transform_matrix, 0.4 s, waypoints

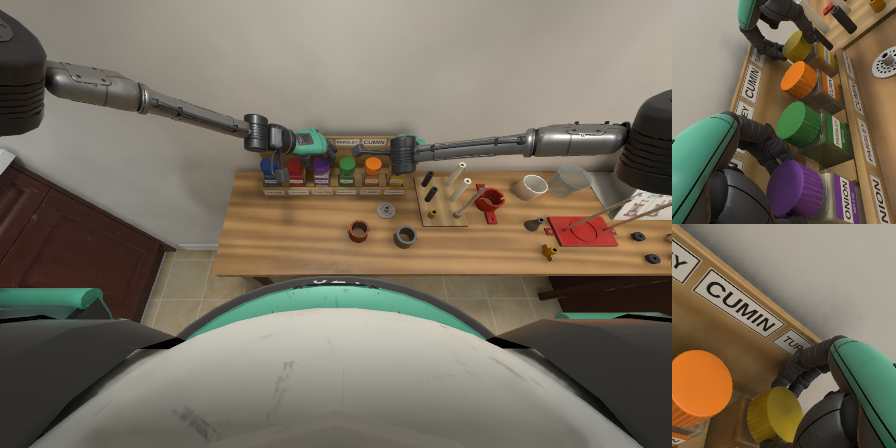R 521 -188 920, 14 -21 -97, 95 -25 19, 40, tips 13 19 124, 24 73 125, 7 74 126, -10 43 56, -22 42 51. L 520 45 919, 25 -12 -96, -31 93 -20, 39, tips 12 -19 124, 25 -74 125, 6 -73 125, -10 -43 56, -22 -42 51. Base. Head 0 63. Camera 68 1 1433, 44 0 -90, 0 -100 0
right matrix: 0.279 0.951 0.135 0.521 0.946 -0.247 -0.211 -0.188 -0.167 0.187 -0.968 0.920; gripper: 0.040; thumb: 0.013 0.019 0.124; index: 0.024 0.073 0.125; middle: 0.007 0.074 0.126; ring: -0.010 0.043 0.056; little: -0.022 0.042 0.051
left matrix: -0.918 -0.308 0.251 0.520 -0.346 0.930 -0.123 0.045 -0.195 -0.200 -0.960 0.919; gripper: 0.039; thumb: 0.012 -0.019 0.124; index: 0.025 -0.074 0.125; middle: 0.006 -0.073 0.125; ring: -0.010 -0.043 0.056; little: -0.022 -0.042 0.051
base: 0.000 0.000 0.000
head: -0.002 1.100

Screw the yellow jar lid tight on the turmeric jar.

right matrix: 0.662 0.748 0.031 0.523 0.729 -0.634 -0.258 -0.190 -0.174 0.193 -0.966 0.917; gripper: 0.026; thumb: 0.017 0.048 0.117; index: 0.022 0.058 0.122; middle: 0.006 0.060 0.121; ring: -0.010 0.044 0.056
left matrix: -0.976 0.133 0.171 0.522 0.094 0.972 -0.215 0.043 -0.195 -0.193 -0.962 0.918; gripper: 0.024; thumb: 0.017 -0.047 0.116; index: 0.023 -0.060 0.122; middle: 0.006 -0.058 0.120
base: 0.000 0.001 0.000
